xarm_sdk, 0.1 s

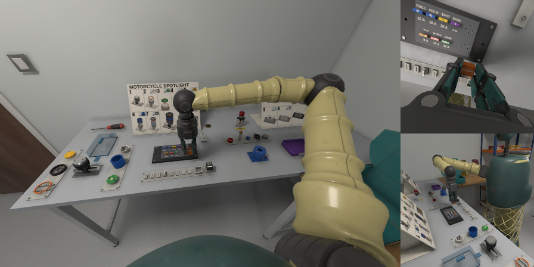R 563 -131 90, -2 0 -100, -21 -98 1, 27. Base. Head -20 39. Camera 131 -30 534, 73 -27 -63, -34 -94 0
arm.set_servo_cartesian([562.7, -131.3, 89.8, 179.6, 0.9, -12.2])
arm.set_gripper_position(207)
base.move(0.0, 0.0, 0.0)
head.move(-20.0, 39.0)

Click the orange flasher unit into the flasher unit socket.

arm.set_servo_cartesian([596.7, -122.3, 84.2, 179.8, 0.1, -12.2])
arm.set_gripper_position(138)
base.move(0.2, 0.0, 0.0)
